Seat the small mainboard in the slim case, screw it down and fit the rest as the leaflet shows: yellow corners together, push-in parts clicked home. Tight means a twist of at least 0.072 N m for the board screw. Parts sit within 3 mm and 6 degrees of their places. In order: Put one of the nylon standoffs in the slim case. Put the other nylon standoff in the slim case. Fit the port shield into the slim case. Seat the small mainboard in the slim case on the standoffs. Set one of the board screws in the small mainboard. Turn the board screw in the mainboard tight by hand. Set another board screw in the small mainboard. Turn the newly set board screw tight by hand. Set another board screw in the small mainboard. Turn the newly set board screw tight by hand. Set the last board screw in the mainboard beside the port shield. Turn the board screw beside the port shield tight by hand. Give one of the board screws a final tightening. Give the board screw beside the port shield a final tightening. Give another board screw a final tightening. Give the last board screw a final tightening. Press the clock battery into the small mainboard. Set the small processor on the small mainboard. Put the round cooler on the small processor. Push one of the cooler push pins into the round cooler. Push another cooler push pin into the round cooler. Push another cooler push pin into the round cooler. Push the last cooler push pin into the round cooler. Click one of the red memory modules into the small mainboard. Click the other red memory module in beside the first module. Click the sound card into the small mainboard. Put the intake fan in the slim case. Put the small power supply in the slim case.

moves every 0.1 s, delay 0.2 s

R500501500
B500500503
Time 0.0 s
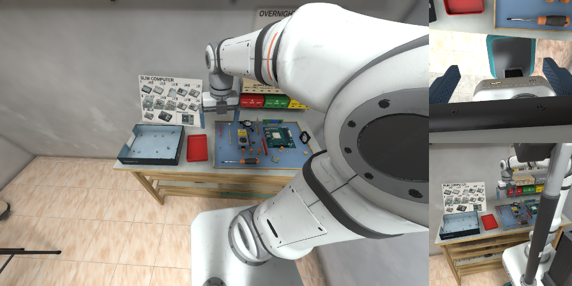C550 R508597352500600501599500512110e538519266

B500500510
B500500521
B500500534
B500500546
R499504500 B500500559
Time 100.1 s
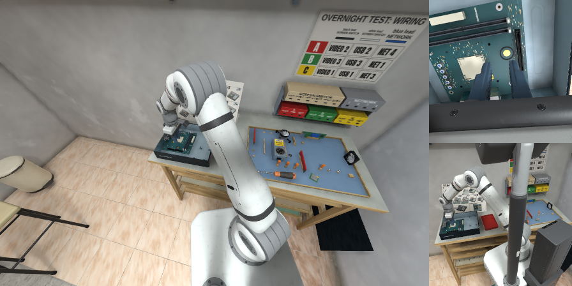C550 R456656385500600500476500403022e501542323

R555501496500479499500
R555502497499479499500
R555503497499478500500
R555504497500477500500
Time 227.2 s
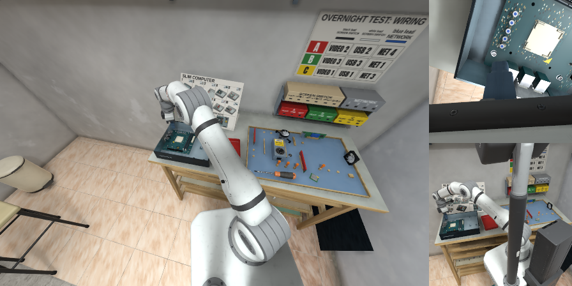C550 R439660413500600500548500412000e488569342

R498503489499452500500
R498504489499450500500
R497504488499449501500
R497503488500447501500
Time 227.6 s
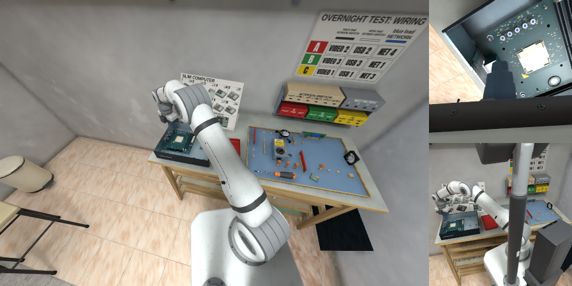C550 R438660409500600500591500458000e488566339

R498503489500446500500
R498504488500446500500
R498504488500445500500
R498504488500445500500
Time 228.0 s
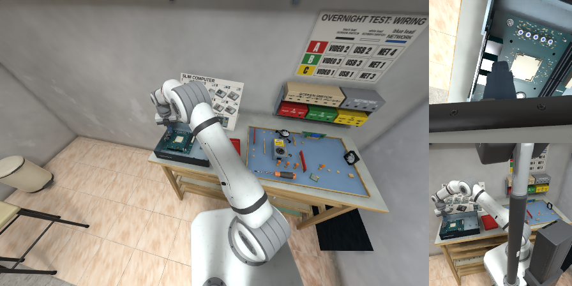C550 R437660404500600500593500536000e488562336

R497504489499445500500
R497504489499445500500
R498503488500446500500
R498503488500447500500
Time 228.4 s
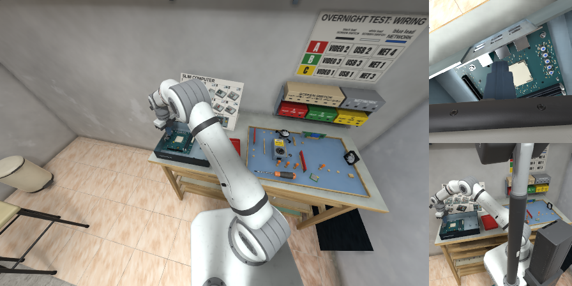C550 R436660399500600500537500593000e487560334

R498504489500448500500
R498504489500449500500
R498503488500450500500
R497504488500452500500
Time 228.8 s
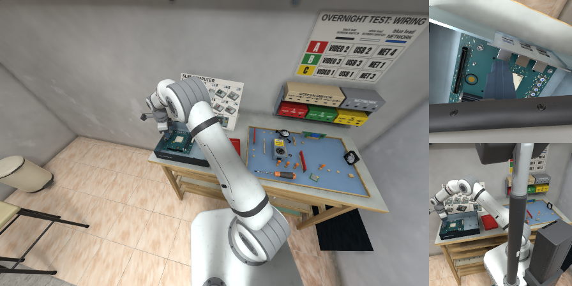C550 R435660394500600500461500592000e487557331

R497506489500454500500
R498507490499456500500
R499508491499457500500
R499510493500459500500
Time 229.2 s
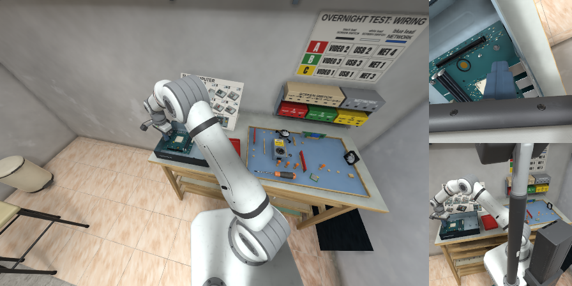C550 R434660389500600500411500546000e486556329

R499511495500460500500
R499511496500461500500
R500512498500462501500
R500512499499465501500
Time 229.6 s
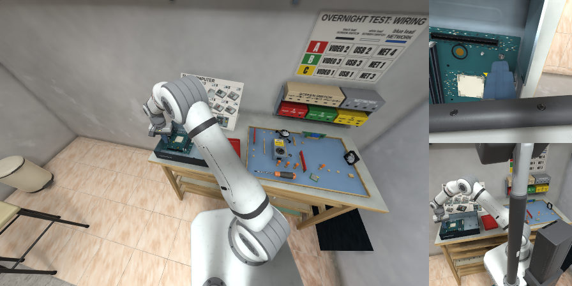C550 R433664387500600500402500480000e485556328

R500516500500477500500
R500519500500489500500
R500515499
hold
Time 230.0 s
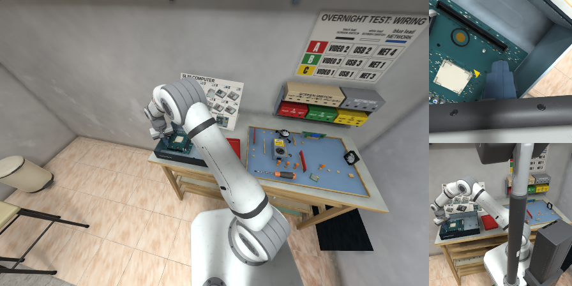C550 R433669386500600500412500452000e484558329

hold
hold
R500507500
R500510500500504500500
R500509500500524500500
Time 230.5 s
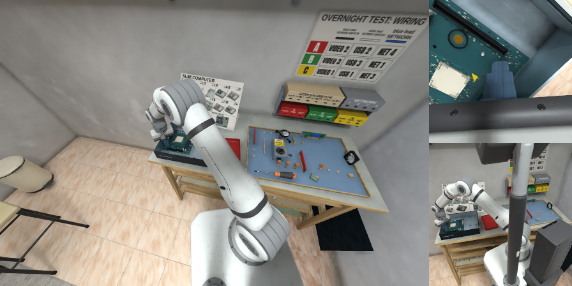C550 R433670386500600500412500452000e484559330

R500508500500545500500
R500508501500556499500
R501508500500558499500
R501508500500558499500
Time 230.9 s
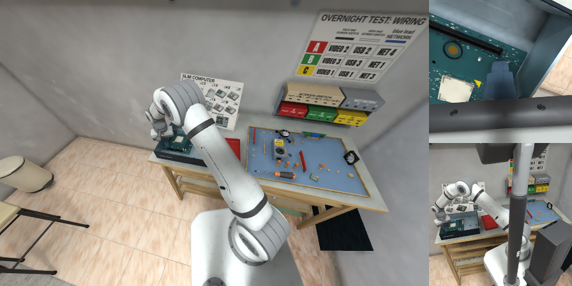C550 R433670387499600500400499495000e483559330

R501508500500559500500
R501508500500559500500
R501508500500558499500
R501508500500558499500
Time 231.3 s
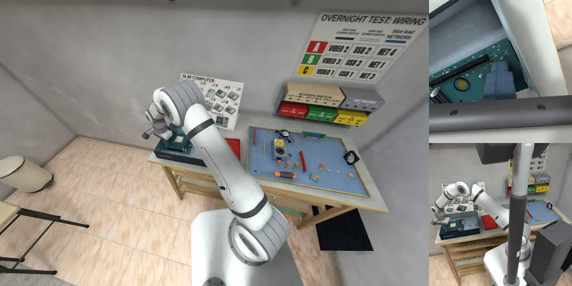C550 R433670387499600501432499573000e484559330

R500508500500558500500
R500508500500558500500
R500508500500558500500
R500508500500558500500
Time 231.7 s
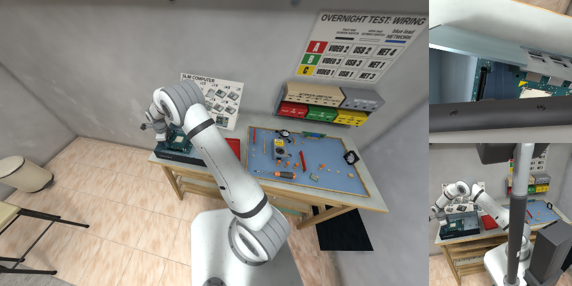C550 R433670387500600501521500598000e483559330

R500508501500558500500
R500508501500558500500
R500508501500558500500
R500508501500558500500
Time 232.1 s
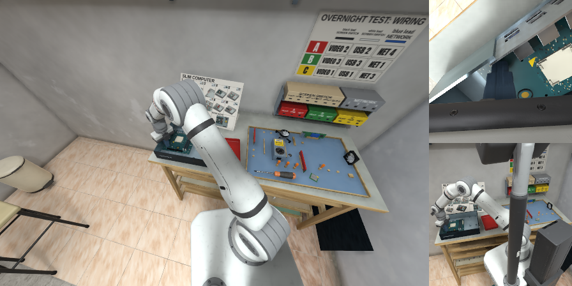C550 R433670387500600500583500556000e484559330

R500508501500558499500
R500508501500558499500
R500508501500558500500
R501508501500558500500
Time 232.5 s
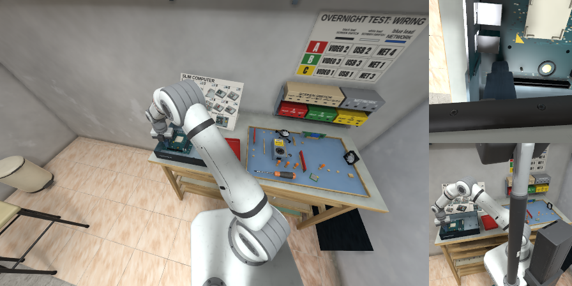C550 R433670387500600500597500474000e483559330

R501508502500558500500
R501508501501558499500
R502508501500554499500
R502508500500534500500
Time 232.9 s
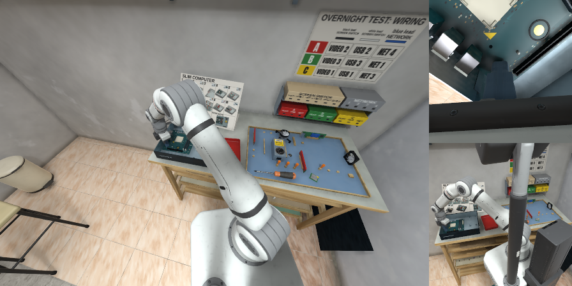C550 R433670387500600500533500406000e483559330

R501508500500513500500
hold
hold
R501505500
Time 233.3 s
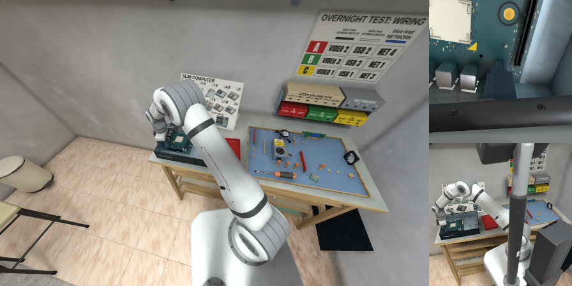C550 R433670387499600500502500400000e484559330

R501502500500499499514
hold
hold
R500503500
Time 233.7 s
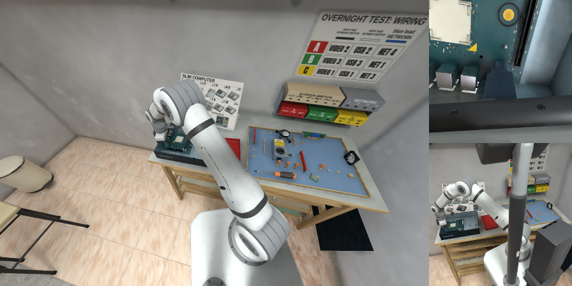C550 R433670386500600500503500400005e484559330

hold
hold
R500506500
R500508500500500500486
hold
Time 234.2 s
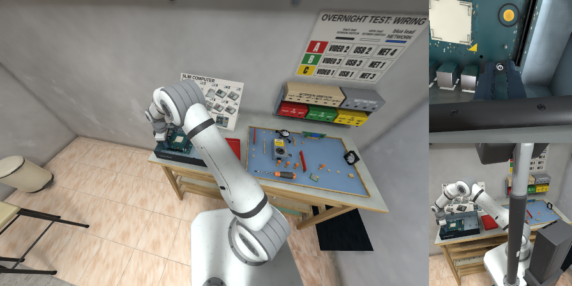C550 R433670387500600500503500400014e484559330

R500505500
hold
hold
hold
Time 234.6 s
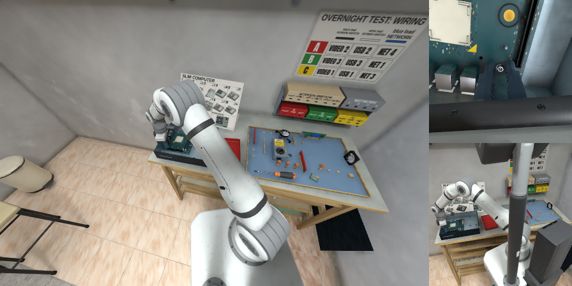C550 R433671387500600500503500400009e483559330

hold
hold
R500504500500515500500
R500504500500530500500
R500504500500535500500
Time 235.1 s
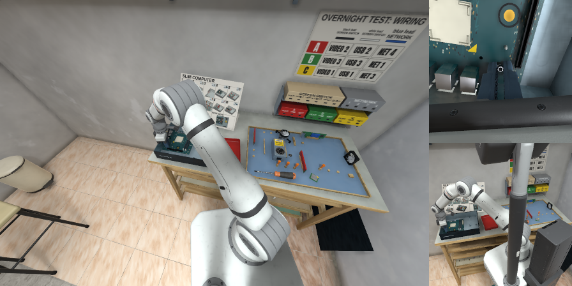C550 R433671387500600500495500400008e483559330

R500504500500533500500
R500504500500521500500
hold
hold
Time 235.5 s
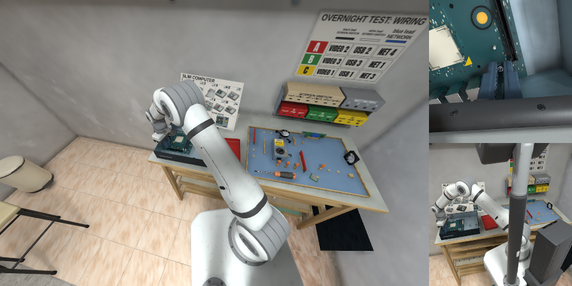C550 R433671387500600500453500412008e483559330

hold
R500504500500500500514
R500504500500500500505
hold
hold
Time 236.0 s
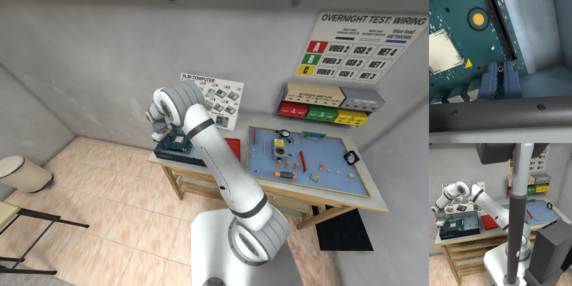C550 R433671387500600500452500412018e483559330

hold
hold
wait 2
R500493500
R500483500500498500487
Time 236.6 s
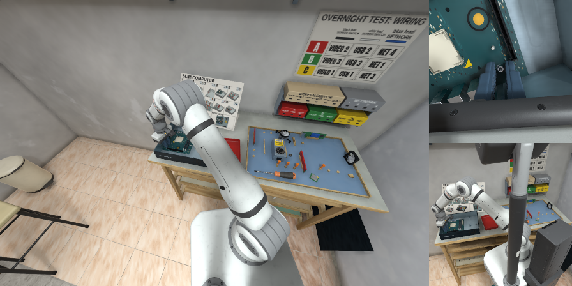C550 R433671387500600500452500412013e483559330

R501480501500487500500
R501485503500474500500
R502490508500466500500
R503494512500462500500
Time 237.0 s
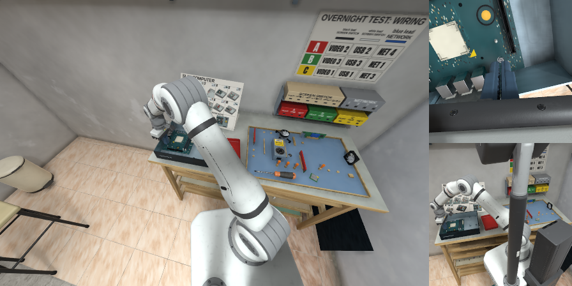C550 R433662387500600500470500405000e486556328

R503498516500459500500
R504503517500457500500
R504504519500454500500
R504504519499451500500
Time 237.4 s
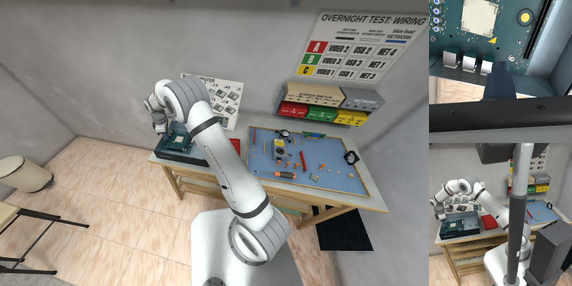C550 R435660393500600500529500404000e487557331

R504504518499449500500
R504505518500448500500
R504503518500447501500
R504503518500447500500
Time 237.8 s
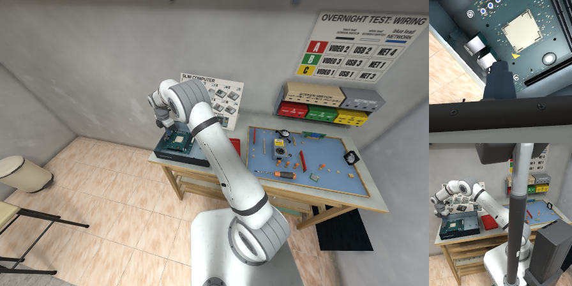C550 R436660402500600500587500450000e487561335

R504504519500449500500
R504504519500450500500
R504504518500452500500
R504505518500455500500
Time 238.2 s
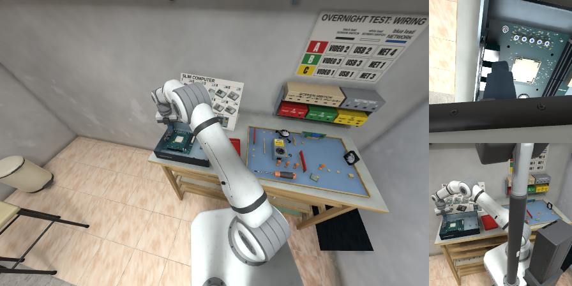C550 R438660411500600500594500533000e488566340

R504508516500458500500
R503511514500460500500
R502515508500462500500
R501518504500467500500
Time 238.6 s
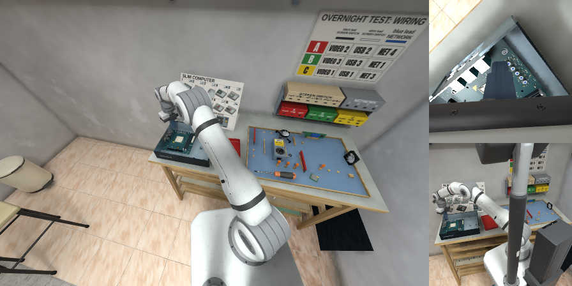C550 R440661417500600500563500578000e488572344

R500521501500480500500
R500522500
R500516500500499500500
R500508500
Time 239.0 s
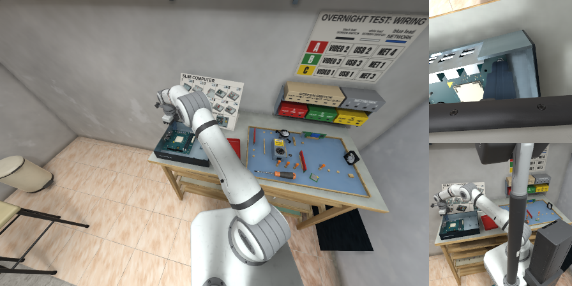C550 R440669418500600500535500594000e487576346

hold
hold
R500507500
R500510499500504500500
R500509499500524500500
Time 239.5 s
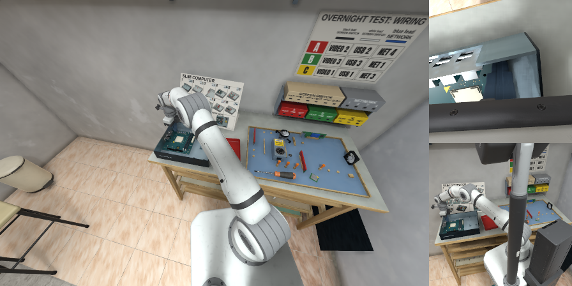C550 R440670418500600500535500594000e487577346

R500508499500545500500
R500508500500556500500
R500508500500558500500
R501508501500558500500
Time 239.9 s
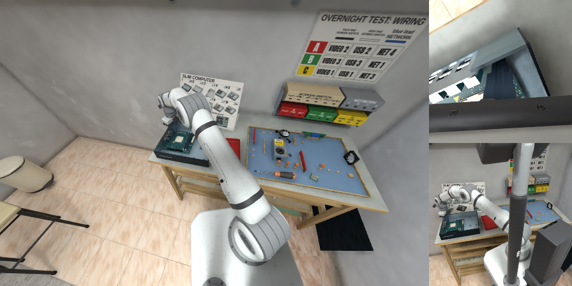C550 R440670418500600500579500561000e487577346

R501508500500558499500
R501508500500558499500
R501508500500557500500
R501508501500557500500
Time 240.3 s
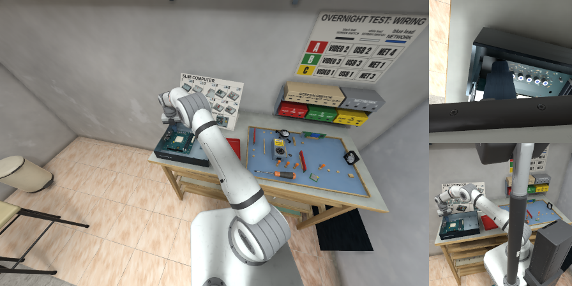C550 R440670418500600500600500490000e487577346

R500508501500558500500
R500508500500558499500
R501508500500557499500
R501508500500557500500
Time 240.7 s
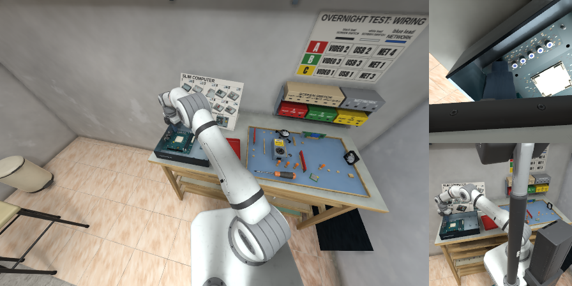C550 R440670418500600500558501418000e487577346

R501508501500554500500
R501508501500534500500
R501508501500512499500
R501508500500502499500
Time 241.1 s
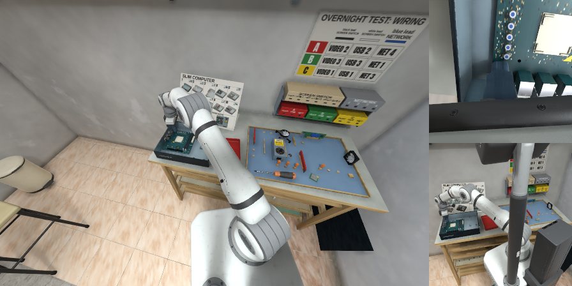C550 R439670418499600500483500402000e487577346

hold
hold
R501505500
R501502500500500500514
hold
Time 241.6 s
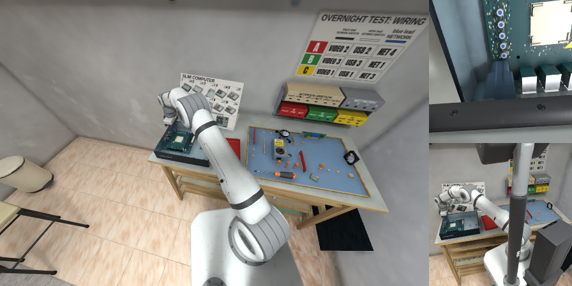C550 R439670418500600500478500403000e487577346

hold
R500502500
hold
R500503500
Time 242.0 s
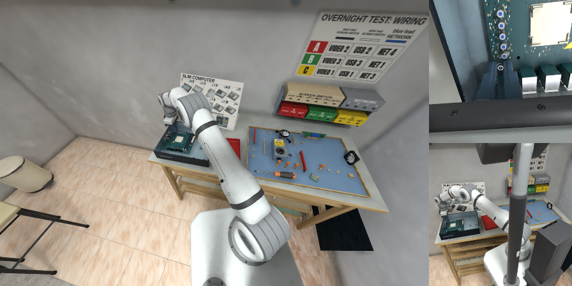C550 R440670418500600500478500403014e487576346

hold
hold
R500506500
R500508500500499500486
R500508500
